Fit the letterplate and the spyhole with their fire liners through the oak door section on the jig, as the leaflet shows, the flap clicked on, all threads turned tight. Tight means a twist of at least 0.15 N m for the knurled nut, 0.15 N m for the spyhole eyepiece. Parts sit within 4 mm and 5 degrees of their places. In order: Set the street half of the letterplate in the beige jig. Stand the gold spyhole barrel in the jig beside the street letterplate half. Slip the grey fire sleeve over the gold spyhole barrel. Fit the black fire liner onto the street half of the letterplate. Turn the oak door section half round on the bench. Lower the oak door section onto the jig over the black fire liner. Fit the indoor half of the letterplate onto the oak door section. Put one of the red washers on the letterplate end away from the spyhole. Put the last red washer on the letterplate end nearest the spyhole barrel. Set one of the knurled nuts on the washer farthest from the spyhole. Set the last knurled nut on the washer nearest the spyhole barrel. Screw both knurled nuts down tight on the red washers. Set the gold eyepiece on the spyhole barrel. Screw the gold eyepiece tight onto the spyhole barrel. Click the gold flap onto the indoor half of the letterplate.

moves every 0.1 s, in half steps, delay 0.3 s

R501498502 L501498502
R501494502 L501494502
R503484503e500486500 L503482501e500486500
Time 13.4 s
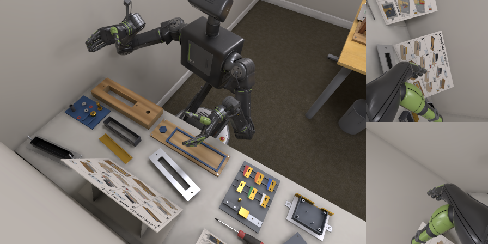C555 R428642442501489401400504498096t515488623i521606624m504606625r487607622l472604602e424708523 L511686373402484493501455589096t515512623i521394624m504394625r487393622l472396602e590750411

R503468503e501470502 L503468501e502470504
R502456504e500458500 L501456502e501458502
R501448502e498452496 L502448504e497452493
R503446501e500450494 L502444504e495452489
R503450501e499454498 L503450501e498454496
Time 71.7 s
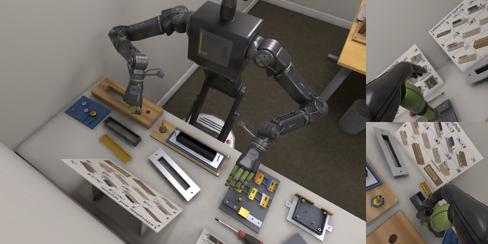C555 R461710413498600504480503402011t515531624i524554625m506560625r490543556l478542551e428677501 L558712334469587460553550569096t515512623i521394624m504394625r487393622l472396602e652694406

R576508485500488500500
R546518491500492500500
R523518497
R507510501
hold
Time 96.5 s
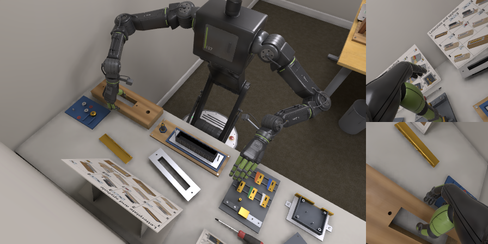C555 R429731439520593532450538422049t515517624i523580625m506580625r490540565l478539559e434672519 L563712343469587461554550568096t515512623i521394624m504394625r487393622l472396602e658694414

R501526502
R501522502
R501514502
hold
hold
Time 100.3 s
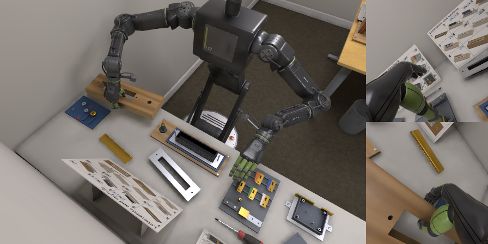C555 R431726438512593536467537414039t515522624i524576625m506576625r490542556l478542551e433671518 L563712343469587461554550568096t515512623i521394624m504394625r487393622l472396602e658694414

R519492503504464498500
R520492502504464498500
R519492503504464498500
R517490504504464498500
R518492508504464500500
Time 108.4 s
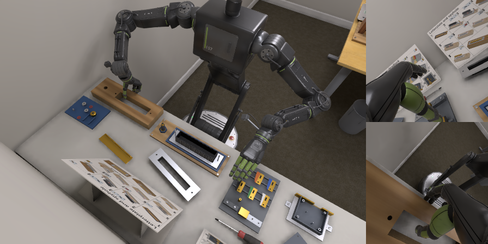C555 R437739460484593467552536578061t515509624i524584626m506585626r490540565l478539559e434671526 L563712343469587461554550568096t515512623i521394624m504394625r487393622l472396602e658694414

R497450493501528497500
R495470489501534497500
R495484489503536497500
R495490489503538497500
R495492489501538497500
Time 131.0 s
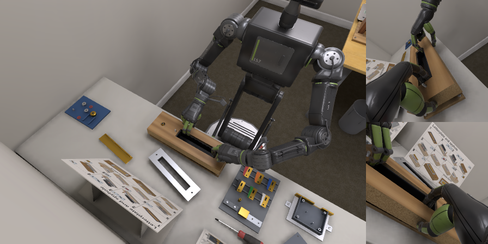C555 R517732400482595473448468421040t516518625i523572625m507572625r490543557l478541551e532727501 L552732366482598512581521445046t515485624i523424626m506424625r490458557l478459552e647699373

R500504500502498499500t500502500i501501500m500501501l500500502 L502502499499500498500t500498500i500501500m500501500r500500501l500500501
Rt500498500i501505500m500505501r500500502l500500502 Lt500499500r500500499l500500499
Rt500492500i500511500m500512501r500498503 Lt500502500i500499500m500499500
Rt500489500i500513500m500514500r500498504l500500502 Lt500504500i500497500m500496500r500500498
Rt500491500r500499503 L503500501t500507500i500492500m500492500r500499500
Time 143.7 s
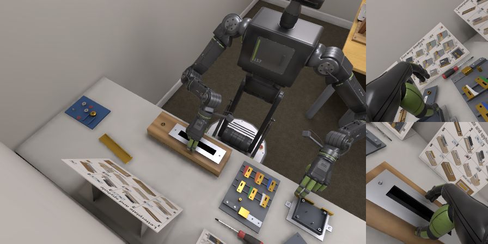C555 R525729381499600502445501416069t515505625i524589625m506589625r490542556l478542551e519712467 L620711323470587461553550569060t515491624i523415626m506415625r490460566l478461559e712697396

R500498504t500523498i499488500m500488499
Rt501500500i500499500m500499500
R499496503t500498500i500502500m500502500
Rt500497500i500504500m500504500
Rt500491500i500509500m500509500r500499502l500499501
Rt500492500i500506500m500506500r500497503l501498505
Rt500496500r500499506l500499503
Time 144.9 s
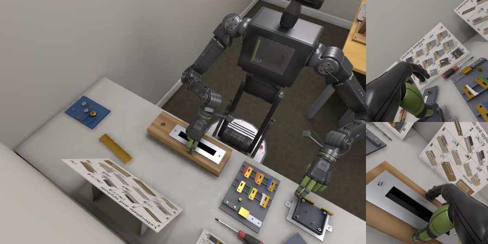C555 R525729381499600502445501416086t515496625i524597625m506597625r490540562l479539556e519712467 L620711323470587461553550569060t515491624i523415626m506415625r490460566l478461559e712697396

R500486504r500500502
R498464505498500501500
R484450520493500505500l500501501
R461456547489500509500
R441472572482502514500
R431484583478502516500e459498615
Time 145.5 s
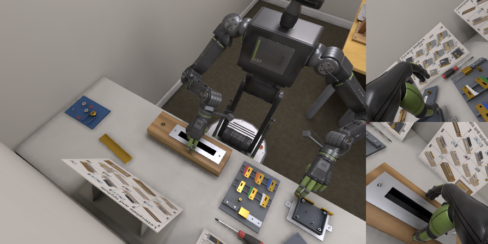C555 R525726381498600501445500416086t515496625i524597625m506597625r490540565l479538559e519712466 L620711323470587461553550569060t515491624i523415626m506415625r490460566l478461559e712697396

R429490584478502516500
R429492584481502517500
R429496584485502515500
R428500582486504512500
R428504582489504511500
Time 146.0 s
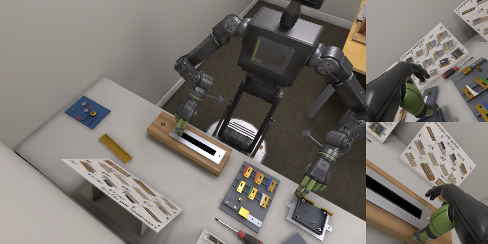C555 R509718398485598485445479419086t515496625i524597625m506597625r490540566l479539560e509711490 L620710324470587461553550569060t515491624i523415626m506415625r490460566l478461559e712697396

R429508584493504509500
R430510581499504507500
R429514579502504506500
R429516579506504504500
R430520577510504502500
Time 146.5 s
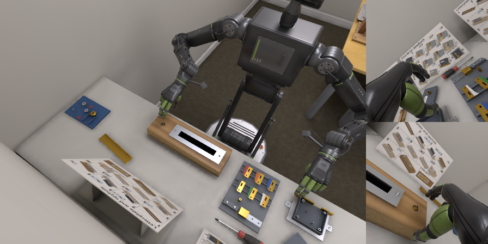C555 R490718420473593475446464424086t515496625i524597625m506597625r490540566l479539560e506698525 L620711324470587461553550569060t515491624i523415626m506415625r490460566l478461559e712697396

R432522576512504502500
R432522576512506502500
R442518568509506501500
R456512551507504501500
R474506531
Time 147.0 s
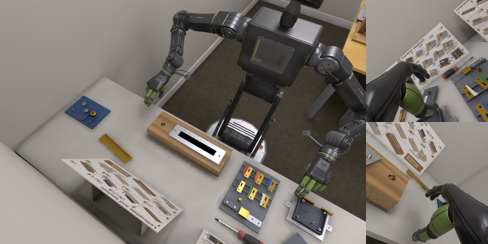C555 R470723440469593481446466423086t515496625i524597625m506597625r490540566l479539560e507680544 L620711324470587461553550569060t515491624i523415626m506415625r490460566l478461559e712697396

R490502513
hold
R503500501502500499500
hold
R500498500
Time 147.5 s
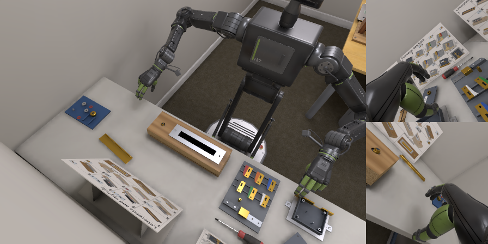C555 R460726452468594486444469423086t515496625i524597625m506597625r490540566l479539560e511678550 L620711324470587461553550569060t515491624i523415626m506415625r490460566l478461559e712697396

hold
B500497503
B502488513
B505475526
B507463538
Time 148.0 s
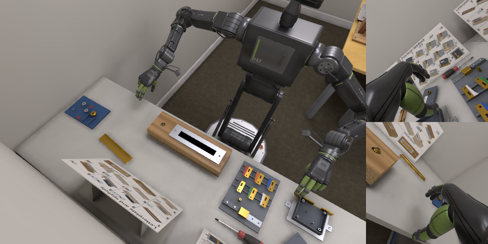C555 R460726452469594487444470423086t515496625i524597625m506597625r490540566l479539560e511678549 L620711324470587461553550569060t515491624i523415626m506415625r490460566l478461559e712697396

B509453546
B510447552
B511445555
B511448554
R506496498 B510453549
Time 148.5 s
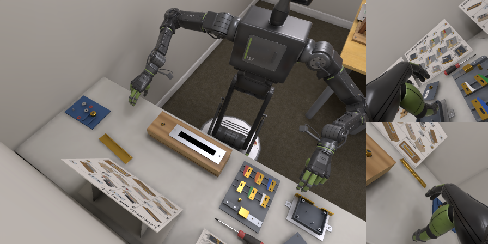C555 R449726440470594483452470417086t515496625i524597625m506597625r490540566l479539560e489678543 L622711330474587458545550574060t515491624i523415626m506415625r490460566l478461559e705697412

B507461540
B505472529
B503485516
hold
hold
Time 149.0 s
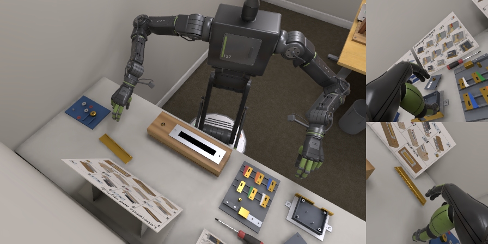C555 R432727418474594478469470410086t515496625i524597625m506597625r490540566l479539560e453678526 L623710342483587453531550581060t515491624i523415626m506415625r490460566l478461559e690696439

hold
hold
hold
hold
hold
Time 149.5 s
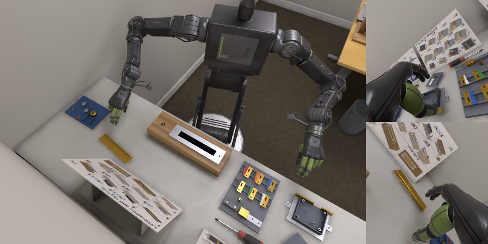C555 R432726414474594477471470409086t515496625i524597625m506597625r490540566l479539560e449678523 L624711344484587453528550582060t515491624i523415626m506415625r490460566l478461559e688696442

hold
hold
Rm500499500
Rt500498500i498503500m499486498
Rt500495499i495506499m499460483
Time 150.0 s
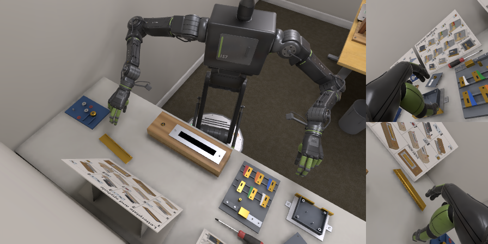C555 R431727414474594477471470409086t515496625i524597625m506597625r490540566l479539560e449678523 L623710344484587453529550582060t515491624i523415626m506415625r490460566l478461559e688697442

Rt500493499i493507499m499454464
Rt500494499i494505499m501466454
Rt500496499i498502499m500486469
Ri498500500m501496487
Rm500499496
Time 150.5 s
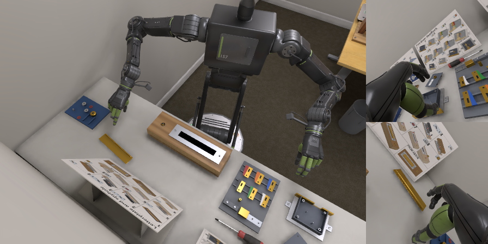C555 R431726414474594477471470409073t515490624i518605624m505551597r490540566l479539560e449678523 L623711344484587453529550582060t515491624i523415626m506415625r490460566l478461559e688697442

hold
R497498503500502500500t500510501i500494501
R479496513501510497500t500516500i500488501
R458494524500520496500t500515498i500487500
R439494534501528491500t500511492i500488492
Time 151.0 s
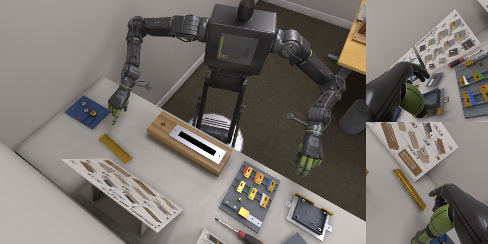C555 R431726414474594477471470409071t515488623i515605624m506543575r490540566l479539560e449678523 L623711344484587453529550582060t515491624i523415626m506415625r490460566l478461559e688697442

R428496541500534489500t500512485i500487484
R425498542502536488500t501510486i501489484
R425500542504536488500t501512491i501490491e497496499
R426504542505534487500t500503498i500499501e493490494
R427508539505534487500t500510497i501492498m501500498r500501498l500500498e491490489
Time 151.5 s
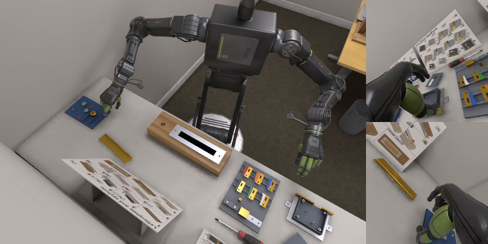C555 R419726421476596483452473417038t516510616i515583617m506543574r490540566l479539560e451680526 L623711344484587453529550582060t515491624i523415626m506415625r490460566l478461559e688697442

R429512536506534484500t500502499i501496498m501500500r500501500l500499500e486486482
R429518538508532482500t500509496i502488494m500500498r500500499l500500499e481478475
R432520539508530482500t500499500i500500501m500500501r500500502l500500501
R437522535508530482500t500502500i500496500m500500499r499500500l501500500
R454528526505522487500t500497502i499504502m500500501r500500501l500500501
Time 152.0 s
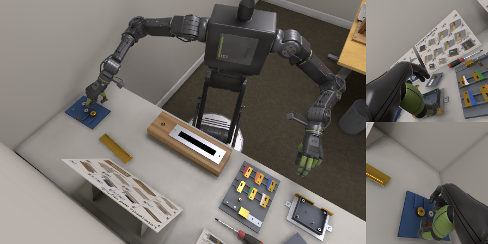C555 R398728432486599493425485436019t516523606i517571607m506543573r490541565l479539559e449678524 L623711344484587453529550582060t515491624i523415626m506415625r490460566l478461559e688697442

R474530515502512495500
R490520508
hold
Ri500501500
Rl501500500
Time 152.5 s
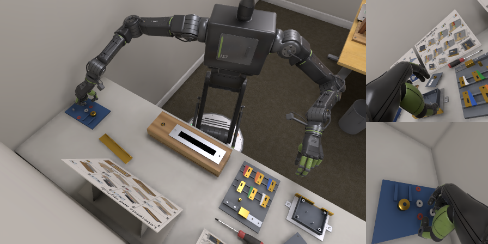C555 R384737440500600500411500454018t516524607i517570608m506543574r490540566l478539560e444672516 L623711344484587453529550582060t515491624i523415626m506415625r490460566l478461559e688697442

hold
hold
R504498500
hold
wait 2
R502510504502500499500t501502499i500498499
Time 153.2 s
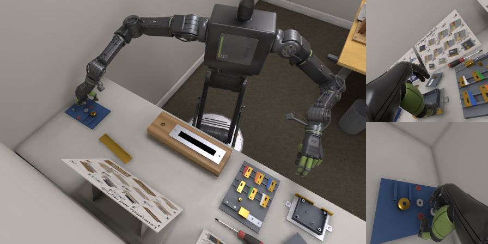C555 R385737440500600500411500454019t516523607i517571608m506543574r490540566l479539560e444673517 L623711344484587453529550582060t515491624i523415626m506415625r490460566l478461559e688697442

R500524506t501505499i501496499m500500498r500500498l500500498
R499532509t500502500i500499500m500501500r499500500l500500499e498496494
R499534509t500503499i500497499m500500499r500500499l500500499e498496494
R500528506t500498500i500501501m500500502r500500501l500500501e497498493
R500518504i500501501m500500501e498500494
R501508502
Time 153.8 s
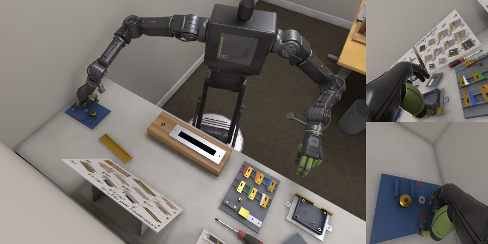C555 R384742441500600501411500454015t517526606i517568607m506543573r490540565l479539558e444672516 L623710344484587453529550582060t515491624i523415626m506415625r490460566l478461559e688697442

hold
hold
hold
R503500501
R503502501
hold
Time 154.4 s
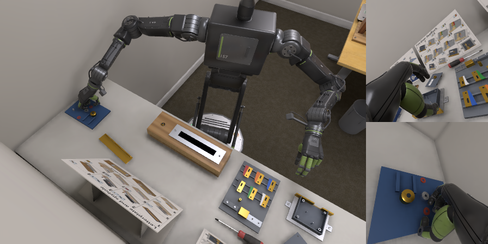C555 R384747442500600500411500454017t517525606i517569608m506544574r490540566l479539559e444672514 L623711344484587453529550582060t515491624i523415626m506415625r490460566l478461559e688697442

hold
R501500502
R499500503i499501501
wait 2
Rt500505500i500496501
hold
Ri500495500
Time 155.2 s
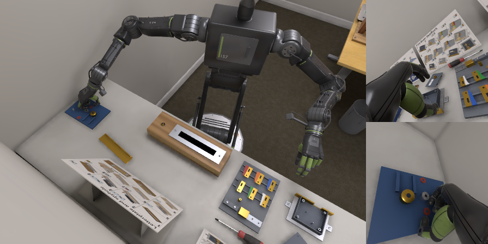C555 R384747442500600500411500454017t517525606i517568607m506544574r490540566l479539559e443672514 L624711344484587453528550582060t515491624i523415626m506415625r490460566l478461559e688697442

Ri501495500
Rt501501500i501495500
Rt501502500i501495500
Rt500503500i500495500
Rt500503500i500496500
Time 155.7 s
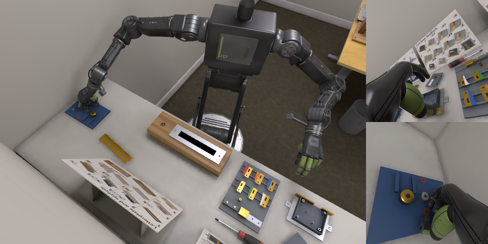C555 R383747442500600500411500454008t517530606i518563607m506544574r490540566l479539559e443672514 L623711344484587453529550582060t515491624i523415626m506415625r490460566l478461559e688697442

R503500501t500503500i500496501
Rt500500499i500499499
Rt500503498i500497498m500500497r500500497l500500498
Rl501500497
Ri500496499m500500497r500500497
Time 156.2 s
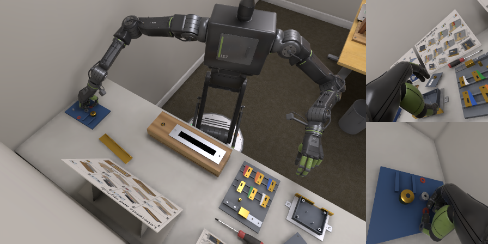C555 R384747442500600500411500454005t518532607i518559608m506543574r490540566l479539559e443672514 L623711344484587453529550582060t515491624i523415626m506415625r490460566l478461559e688697442

R503494501m500500497r500500497l501501498
R501486502i501496499m500500497r500500497l500500498
R500480500m500500497r500500497l500500498
R502474499m500500497l500500498
R503470501500502500500t500501499i500497498r500501499l500501499
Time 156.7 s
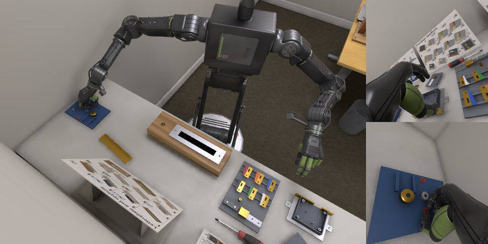C555 R384747442500600500411500454004t518532606i518560608m506544569r490540561l479540556e444672515 L623711344484587453529550582060t515491624i523415626m506415625r490460566l478461559e688697442

R503470501
R503480501m500500501
Rr499501501l500500501
hold
hold
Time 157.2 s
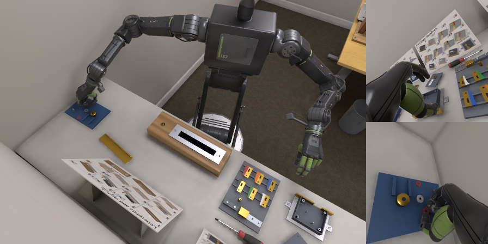C555 R384740442500600500411500455004t518532606i518560608m506544566r490541559l479540554e444672517 L623711344484587453529550582060t515491624i523415626m506415625r490460566l478461559e688697442

Re503508501
Re510532502
R502498499e516554502
Re520564496
R504498498e523566493
R503496497500498500500e524564486
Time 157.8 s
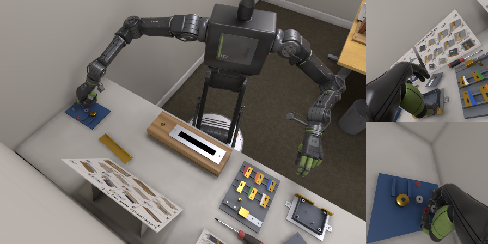C555 R384740442500600500411500455004t518532606i518560608m506544567r490541560l478540555e446678517 L623710344484587453529550582060t515491624i523415626m506415625r490460566l478461559e688697442

Re525564481
R502498499e527562476
R504498498e527558471
Re519538477
hold
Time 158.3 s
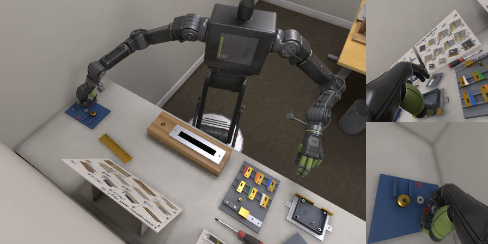C555 R384740442500600500411500454004t518532606i518560608m506544567r490541560l478540555e451692514 L623711344484587453529550582060t515491624i523415626m506415625r490460566l478461559e688697442

hold
hold
R517486495500496500500
R535472485500492500500
R562470472500486500500
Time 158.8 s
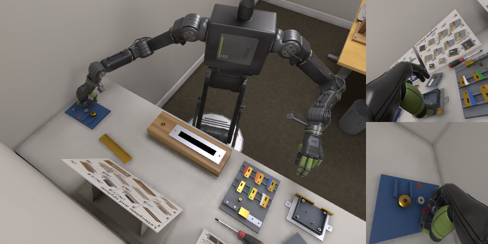C555 R384740442500600501411500454004t518532606i518560608m506544567r490541560l478540555e455701510 L623711344484587453529550582060t515491624i523415626m506415625r490460566l478461559e688697442

R583474461500480500500
R596476455499478498500
R598474455499478498500
R598474455499476498500
R595476454499476498500i501496498
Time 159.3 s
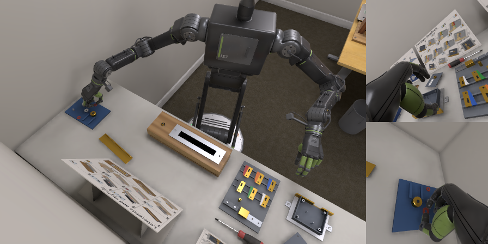C555 R396735437499600501416500446004t518532606i518560608m506544567r490541560l478540555e457702512 L623711344484587453529550582060t515491624i523415626m506415625r490460566l478461559e688697442

R597476453499476498500t500502499m500500499r500500499l501500499e494496490
R596476455500476500500t500503498i501495498m500501499r500501498l501500498
R596476455500476500500m500501498
R597478453499476498500r500501498l500501499
R597478453499476498500
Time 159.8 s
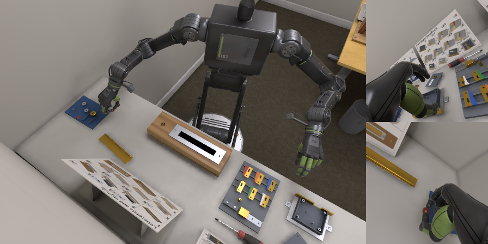C555 R422729424500600500430500429004t518532607i518560608m506544567r490541560l478540555e458703512 L623711344484587453529550582060t515491624i523415626m506415625r490460566l478461559e688697442

R596480455500476500500
R596482455500476500500
R598484455499476498500
R598486455499476498500
R598488455499476498500
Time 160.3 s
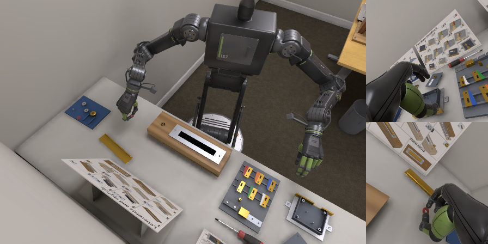C555 R449723411499600501448500415005t518532607i518559608m506545565r490542558l478541553e455703502 L624711344484587453528550582060t515491624i523415626m506415625r490460566l478461559e688697442

R598490455499476498500
R598490455498476501500
R598492455498476501500
R600494454499476498500
R598498455499476498500
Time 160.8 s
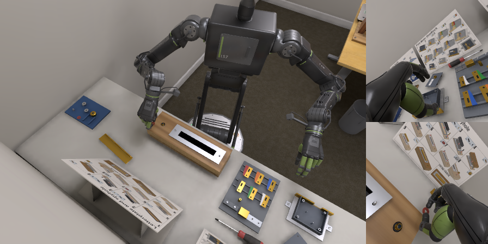C555 R475720398500600501468501405005t518532607i518559608m506545565r490542558l478541553e458707484 L624711344484587453528550582060t515491624i523415626m506415625r490460566l478461559e688697442

R598498455500476500500
R597500457500476500500
R597502457497476499500
R596502455497476499500
R596502455500476500500
